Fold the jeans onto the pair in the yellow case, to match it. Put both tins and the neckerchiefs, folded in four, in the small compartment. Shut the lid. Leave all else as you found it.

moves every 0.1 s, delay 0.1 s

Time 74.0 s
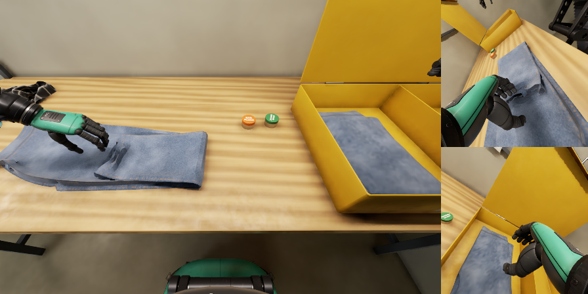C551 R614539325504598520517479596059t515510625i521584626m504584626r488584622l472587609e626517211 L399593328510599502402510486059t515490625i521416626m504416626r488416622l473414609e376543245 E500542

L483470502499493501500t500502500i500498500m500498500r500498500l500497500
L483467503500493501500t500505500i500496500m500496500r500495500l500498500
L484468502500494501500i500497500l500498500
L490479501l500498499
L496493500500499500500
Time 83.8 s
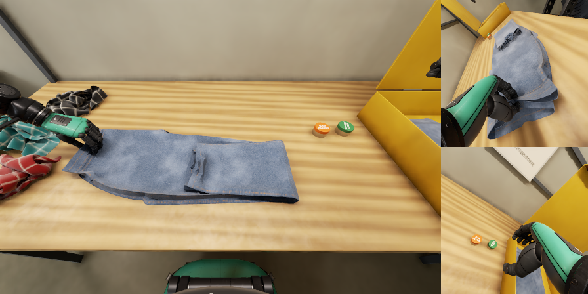C551 R614540325504598520517479596059t515510625i521584626m504584626r488584622l472587609e626517211 L391605337505600500400505497004t516459622i521442625m504440624r487444622l472443609e383551260 E500542

L504484500500500501500m500505499r500501499
L505482500500500502500
L507479500500500502500i500510497
L508476500500500502500r500501500l500501500
L509474500500500502500t501487495
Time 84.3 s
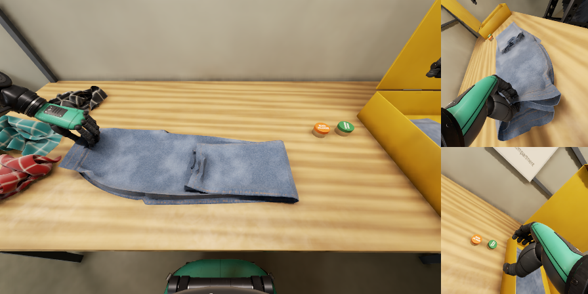C551 R614540326504598520517479596059t515510625i521584626m504584626r488584622l472587609e626517211 L394595337503600501400503497003t516459622i521442625m504441625r487445621l472443609e381549258 E500542

L509475500499500502500i499510497m501505498r500502500
L506483500l500501500
Lt501486495i499511496
L500499500500500500500m500505498
Ll500501500
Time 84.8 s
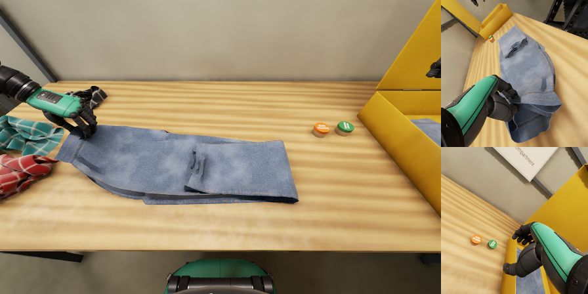C551 R614540326504598520517479596059t515510625i521584626m504584626r488584622l472587609e626517211 L397587337500600500400500497003t516460623i521442625m504441625r487446622l473445609e381547258 E500542

hold
Lt501485494m500506498
Lr500501500
L503494500
L509484500i499511496
L515477500
L518475500
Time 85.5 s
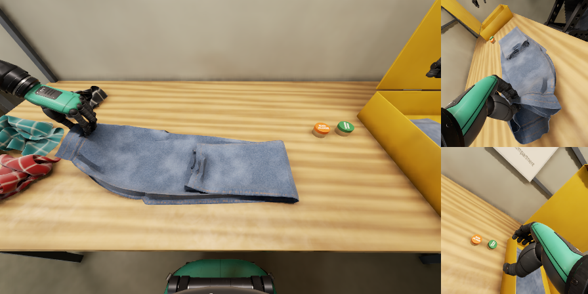C551 R614540326504598520517479596059t515510625i521584626m504584626r488584622l472587609e626517211 L400581337500600500400500497003t516460623i521442625m504442625r487447622l473445609e381546259 E500542

L519476499
L520476499
L522476500e501494504
L523476500e501493505
L524477500
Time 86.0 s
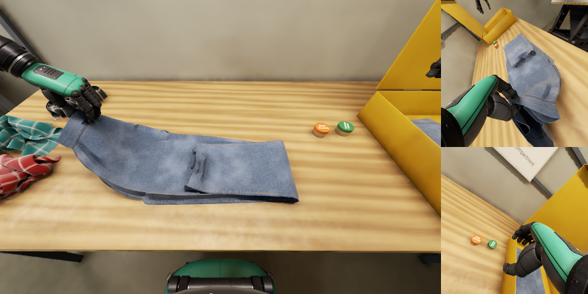C551 R614540325504598520517479596059t515510625i521584626m504584626r488584622l472587609e626517211 L411569336500600500400500497003t516460623i520442625m504442625r487447622l473445609e381543260 E500542

L525477500
L527477500
L529476500
L531475500
L533474500500501500500
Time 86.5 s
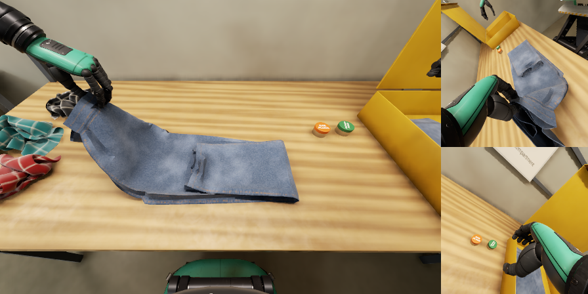C551 R614540325504598520517479596059t515510625i521584626m504584626r488584622l472587609e626517211 L426556336500600500400500497003t516460623i520442625m504442625r487447622l473445609e384542266 E500542

L536475499
L537477500
L537480500
L537483500501501499500e512494515
L535486499501501500500
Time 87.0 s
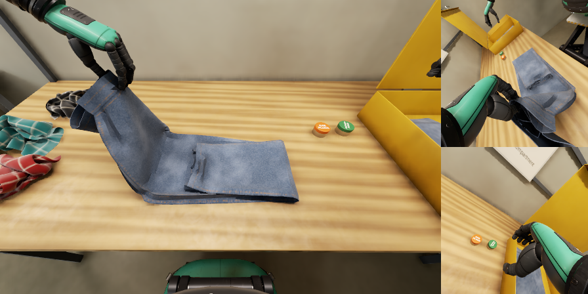C551 R614540325504598520517479596059t515510625i521584626m504584626r488584622l472587609e626517211 L446545336500600500400500498003t516460623i520442625m504442625r487447622l473445609e391539275 E500542

L534489499500500501500
L533492500500500502500l500501500
L532493500500500502500
L532494499500500502500
L532495500
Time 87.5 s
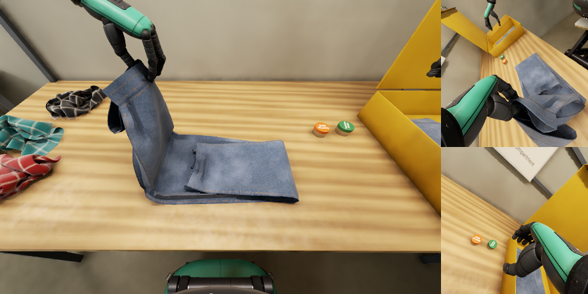C551 R614540325504598520517479596059t515510625i521584626m504584626r488584622l472587609e626517211 L463541336496600500400496499002t516460623i520442625m504442625r487447622l473446609e399537284 E500542

L532495500500500502500
L532497499500500502500
L533498499501500502500i500512496r500501500e518493512
L533501499501501503500e518491511
L534503500500501503500e522494512
